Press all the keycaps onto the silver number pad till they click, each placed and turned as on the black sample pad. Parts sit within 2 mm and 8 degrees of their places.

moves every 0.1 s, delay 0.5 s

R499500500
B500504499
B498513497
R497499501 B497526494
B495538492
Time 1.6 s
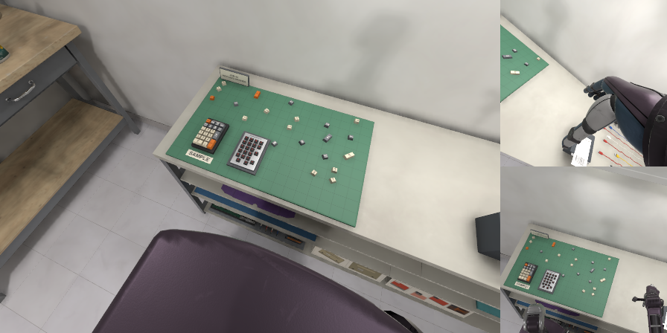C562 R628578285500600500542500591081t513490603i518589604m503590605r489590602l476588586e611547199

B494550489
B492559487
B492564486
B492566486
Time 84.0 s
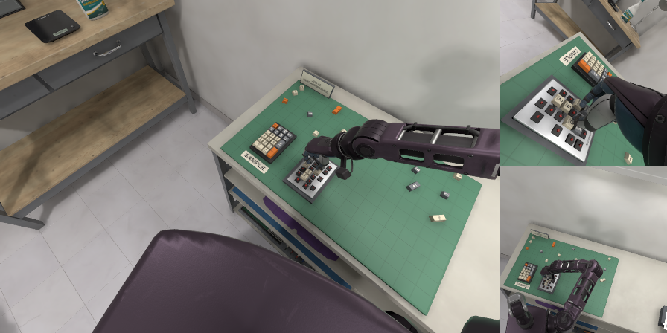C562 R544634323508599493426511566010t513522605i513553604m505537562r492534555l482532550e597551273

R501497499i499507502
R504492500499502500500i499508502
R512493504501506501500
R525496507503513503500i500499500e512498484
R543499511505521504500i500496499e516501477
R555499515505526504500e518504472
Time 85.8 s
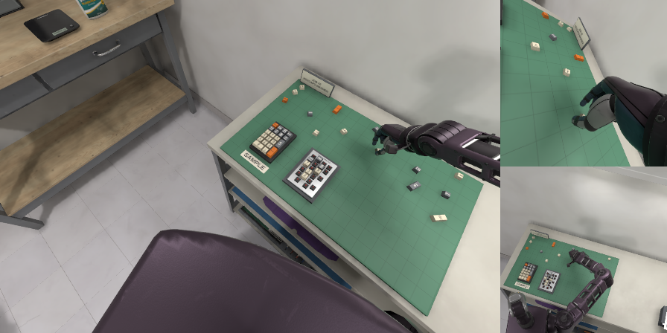C562 R596634338500600500502500600012t513522605i512557606m505537562r492534555l482532550e606556257

hold
hold
hold
hold
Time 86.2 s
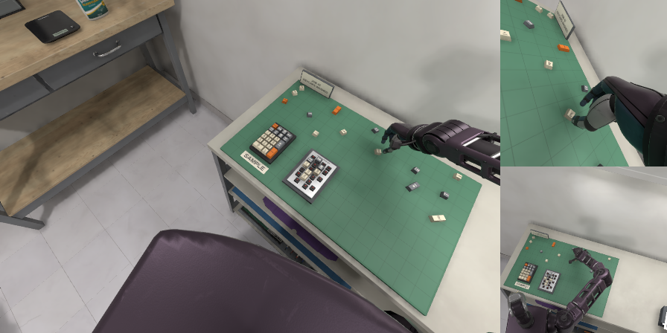C562 R602636340500600500512500599012t513522605i512557606m505537562r492534555l482532550e605558259

hold
R498498500
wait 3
R498510500
R498519501500501500500
R498520501
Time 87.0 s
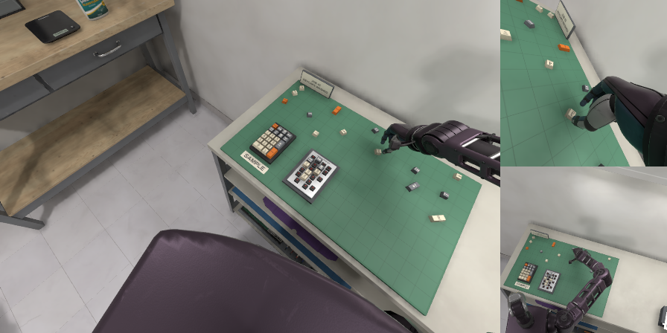C562 R602636340500600500512500599012t513522605i512557606m505537562r492534555l482532550e605558259

R499512500t500505500i501494500
R499505499
R499502499t500505500i501493500
Rt500505500i500494500
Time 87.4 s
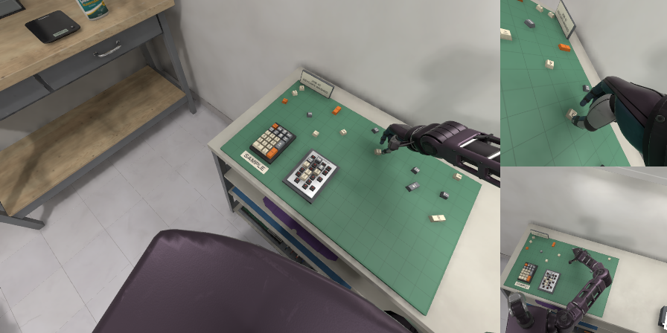C562 R601638340500600500512500599012t513522605i512557606m505537562r492534555l482532550e605558259

Rt500502499i500496499
Rt501506498i501493497m500500498r500500498l500501499
Rm500500497l501500498
Rt500509498i501492498r500500497
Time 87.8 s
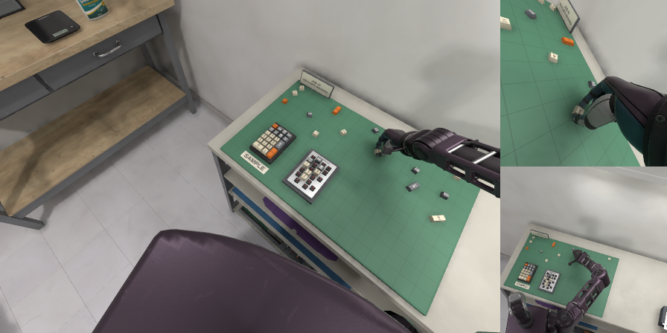C562 R601643340500600500513500599006t513526605i513552606m505537562r492534555l482532550e604562261

Rt500508498m500500497l501500498
hold
R499495500m500500497r500500498l500500498
R499486500
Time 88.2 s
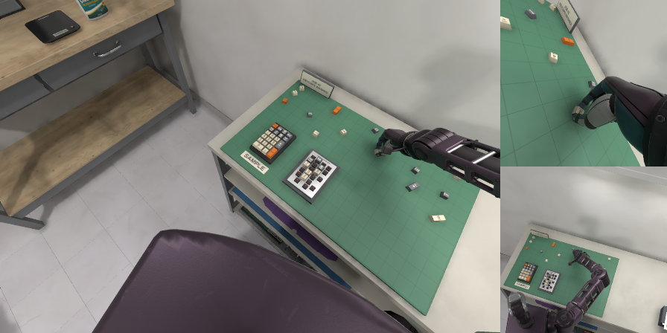C562 R601643340500600500513500599005t513526605i513550606m505537562r492534555l482533550e604563261

R496482498500497500500
R491486495500491500500
R483492492500481500500
R475495489500471500500m500500499r500501499l500501499
R469494486500465500500
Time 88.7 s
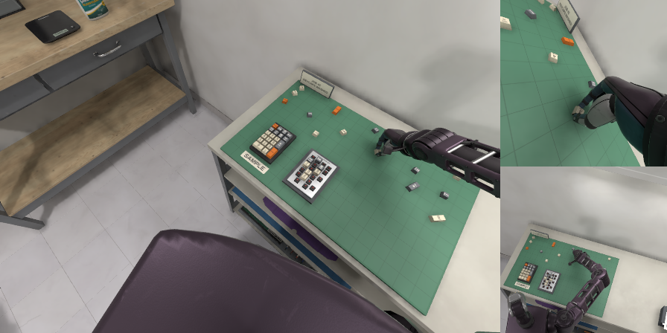C562 R601642340500600500513500599004t512527605i513550606m505537558r492534552l482533547e604562261

R467493484500462500500
R465493483500461500500
R466493484500460500500
R466493484500460500500
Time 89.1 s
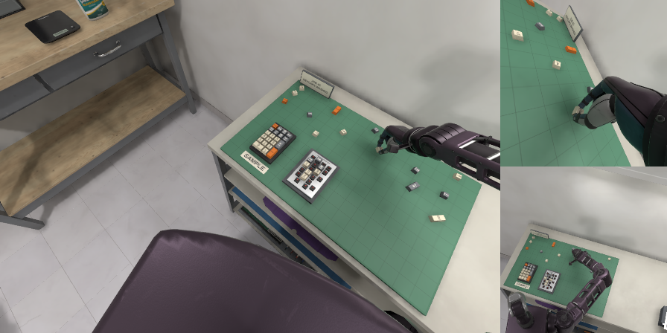C562 R599637339500600500501500600004t512527605i513550606m505537557r492534551l482533546e605559259

R466493485499461501500
R466494484499461501500e494507511
R466497484499461501500e493503513
R466499484500460500500
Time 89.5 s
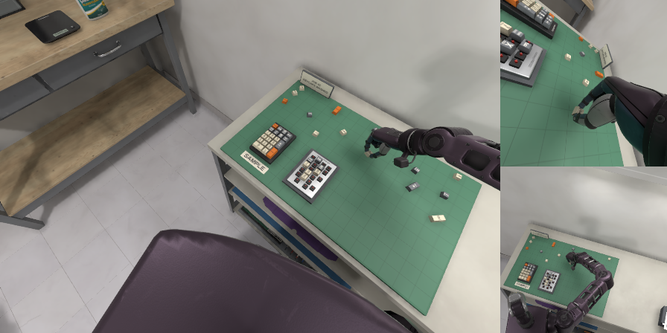C562 R587635333501600500455500589004t512527605i513550606m505537556r492535550l482534545e607560255

R466500485500460500500
R467499485499461500500
R467499484499461500500
R467500484499461500500e484501522
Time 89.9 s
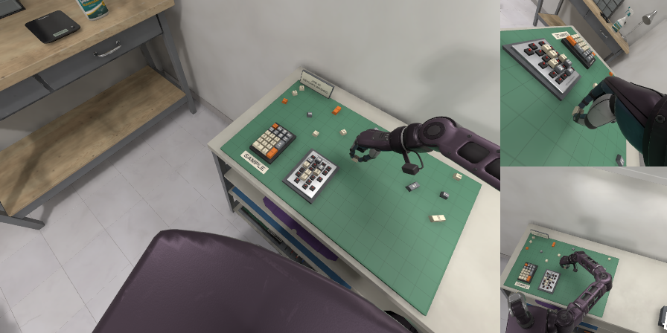C562 R575633327500600500417500555004t512527605i513550606m505537556r492535550l482534545e606564256

R466500484500461500500e482495526
R466500485500461500500e479487530
R467499485500462500500e476482533
R471500486499467499500e475481531
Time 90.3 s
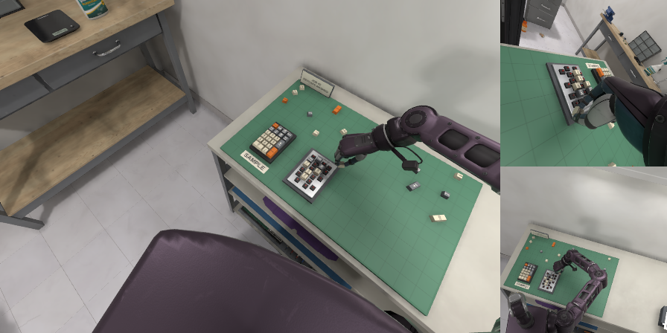C562 R564632322500600501401500512004t512527605i513550606m505537556r492535550l482534545e602566263

R478501489500474499500e478484525
R486502493500484500500e486490514
hold
R497500499500498500500
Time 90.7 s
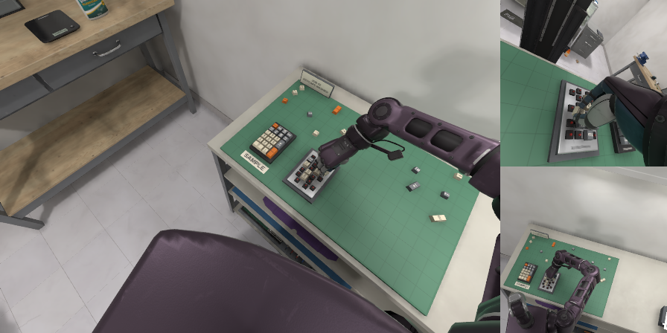C562 R552632316500600501408500461004t512527605i513550606m505537556r492535550l482534545e595564273

R499500499
hold
hold
hold
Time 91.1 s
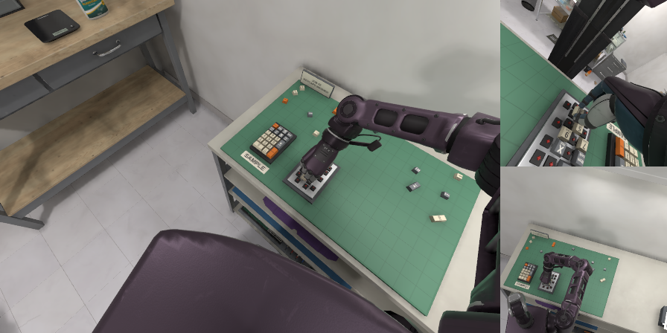C562 R542633311500600500433500426004t512527605i513550606m505537556r492535550l482534545e587558282

hold
R499503500
R500507500
R500508500
R499506500t501506499i501494498
R499503500t500502500i500498500
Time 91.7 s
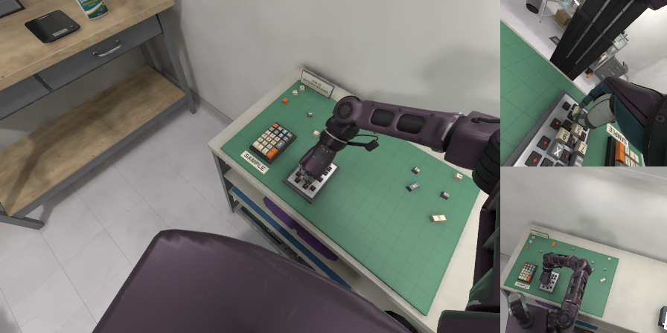C562 R541633311500600500434500425004t512527605i513550606m505537556r492535550l482534545e586558282

R498502500t500499500i500501500
Rt500497500i500503500
Rt500495499i499505499
Rt500494499i499508499m500499503r500500502l500500501
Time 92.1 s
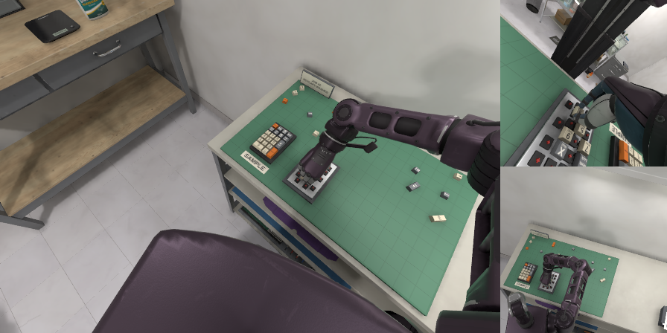C562 R542635311500600500434500425004t512527605i513550606m505537556r492535550l482534545e586560282

Rt500497500i499505500l501499502
Rt500499500i500503500m500499503l501498503
Rt500501500m500499503r500500502
R499500499i500501500m500500502l500500501
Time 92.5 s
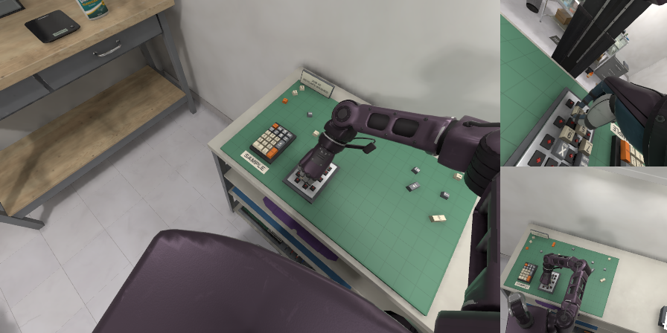C562 R541636311500600500434500425008t512524605i513552606m505537556r492535550l482534545e586561282

Rt500501500m500500502r500500502l500500501
hold
Rm500501502r500500502l500500501
R499498500i500499500
R500493501501500498500
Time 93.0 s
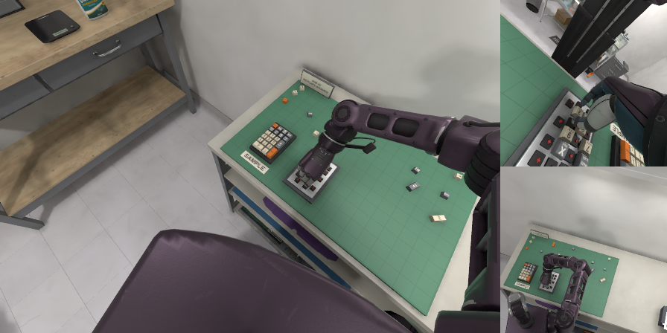C562 R541636311500600500434500425013t512521604i513557605m505535560r492534553l483532548e586561282

R501488503503500497500l500501501
R504489508506500495500
R506494512507500494500
R505499509505500495500r500499500e498492503
R501502504503500497500
R499505500
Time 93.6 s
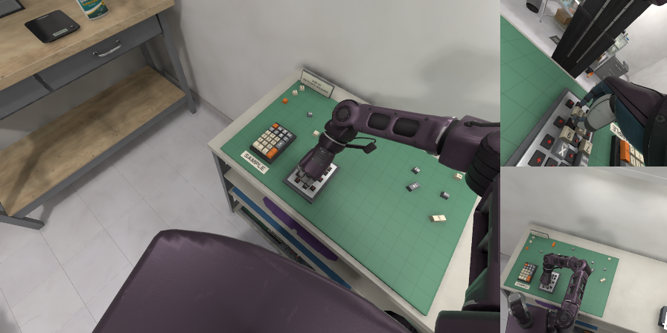C562 R542635311500600501434501425013t512522604i513557605m505537562r492534555l482532549e586560282

R499507500
R499508500
R499509500
hold
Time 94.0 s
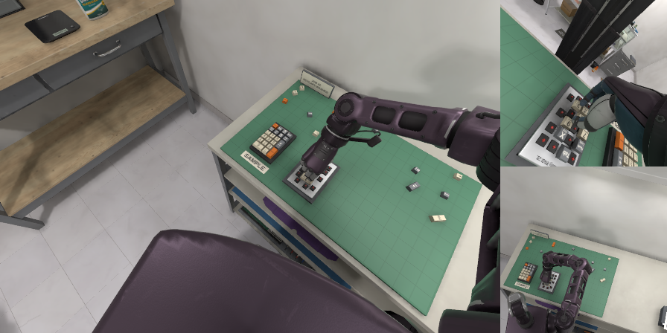C562 R544633315507599508434511425012t512522604i513557605m505537562r492534555l482533550e586556283

Ri499503501
Ri499504501
Ri499505501
Ri499505502
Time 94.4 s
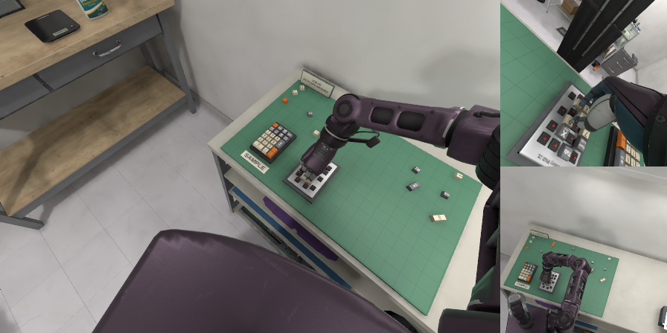C562 R544634315507599509434512425012t512522604i513555605m505537562r492533555l482533550e586556283

R501503501i499506502
R501496501
R504492501500504500500i499507501
R509493499499510501500
R519496497499519501500i500499500e518495484
R530499495498528502500i500497499e525498476
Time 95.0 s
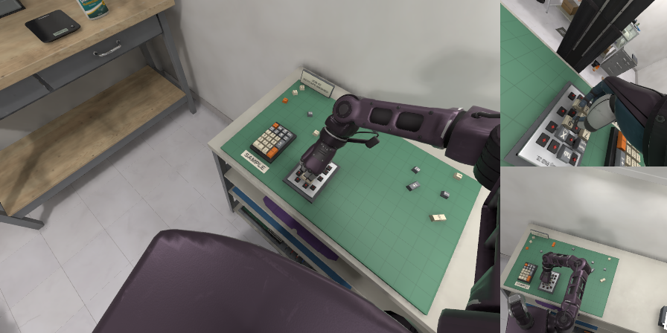C562 R544634315507599509434511425011t512522604i513554604m505537562r492533555l482533550e586557284

R538499495499535502500e531498467
R541500494499538503500i500498499e532500461
R541500494499539502500i500499500e529499461
R540501494499538503500e525499461
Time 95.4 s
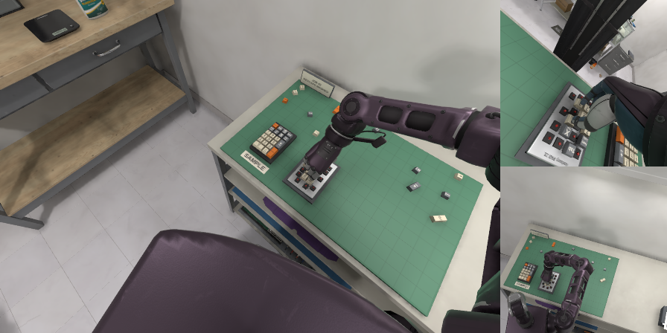C562 R546632315507599508430511429014t512522604i512560606m505537562r492533555l482533550e588555281

R540501494500538502500
R540501494500538503500
R540501494501538502500
R541501494501538502500e514497463
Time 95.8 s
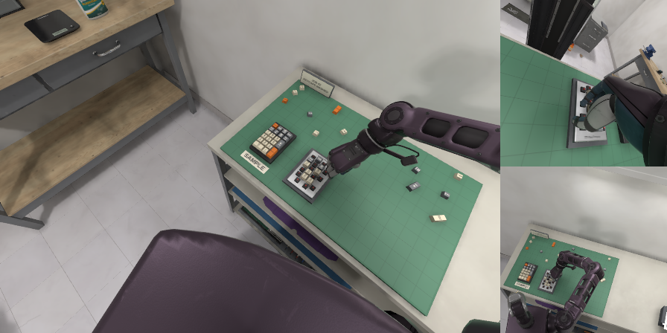C562 R561632313506600503405507470013t512522604i512557605m505537562r492533555l482533550e598555270

R541501494501538502500
R541501494501538502500
R541502494501539501500
R541501494501539500500
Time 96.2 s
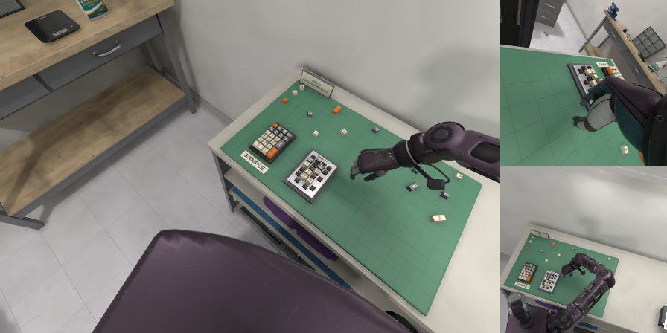C562 R577633311503600499402503521013t512522604i512557605m505537562r492533555l482533550e608555255

R540501494501538499500e504497475
R540501494500538499500e503498478
R540501494500538499500e502496482
R540501494500538500500e501495487
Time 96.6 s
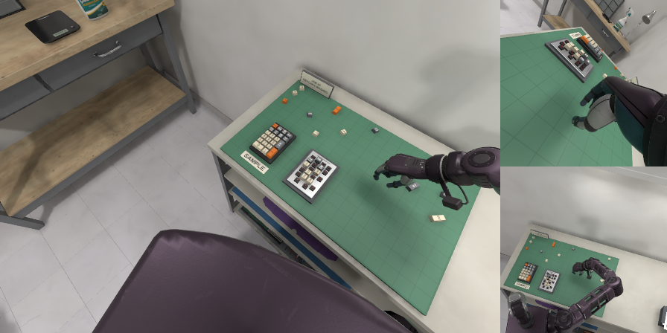C562 R591634309500600499421500561013t512522604i512557605m505537562r492533555l482533550e612554242

R540501495500538500500e501499492
R539502495500539500500e500507490
R540502495500539499500e500513491
R543501494500540498500
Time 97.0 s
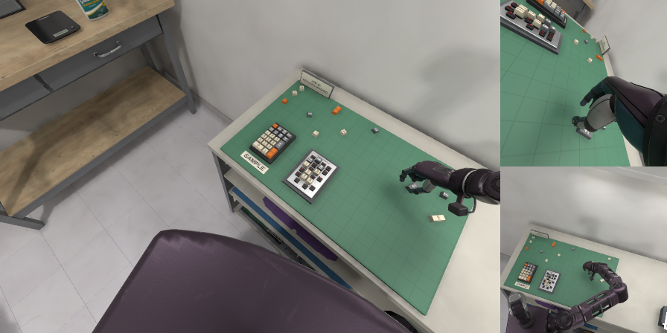C562 R609634307500600500468500595013t512522604i512557605m505537562r492533555l482533550e614553232

R538501495500535498500
R528500496500527499500
R517500498499517499500
R507500499499508499500
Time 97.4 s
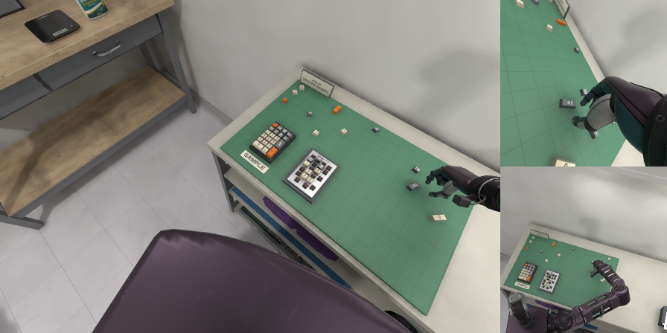C562 R625635305499600500518500598013t512522604i512557605m505537562r492533555l482533550e614553228

hold
R499499500
hold
hold
